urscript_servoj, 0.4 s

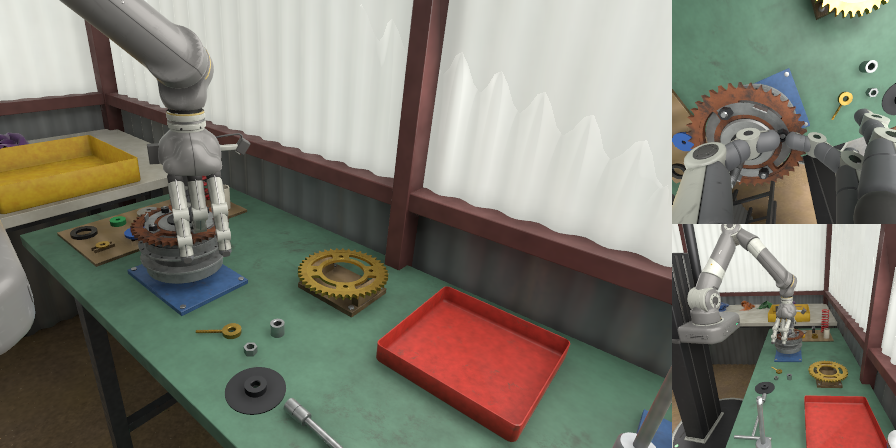R joints -79 37 -74 130 33 58 66, 440 112 884, 0 0 -100, -31 -95 0, 6, tips 0 -17 158, 30 99 174, 0 12 160, -30 99 175. Torso joints 704. Base. Camera 140 -581 1243, 61 66 -44, 75 -66 5
servoj([-1.3846, 0.6381, -1.2877, 2.2700, 0.5780, 1.0144, 1.1440])
rq_move(245)
set_thumb([0.000, -0.017, 0.158])
set_index([0.030, 0.099, 0.174])
set_middle([0.000, 0.012, 0.160])
set_ring([-0.030, 0.099, 0.175])
set_torso([0.704])
set_base([0.000, 0.000, 0.0000])

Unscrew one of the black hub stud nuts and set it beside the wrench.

servoj([-1.3934, 0.6509, -1.2984, 2.2754, 0.5918, 1.0224, 1.1820])
rq_move(236)
set_thumb([0.000, -0.020, 0.159])
set_index([0.030, 0.100, 0.173])
set_middle([0.000, 0.015, 0.160])
set_ring([-0.030, 0.100, 0.175])
set_base([0.000, 0.000, 0.0001])
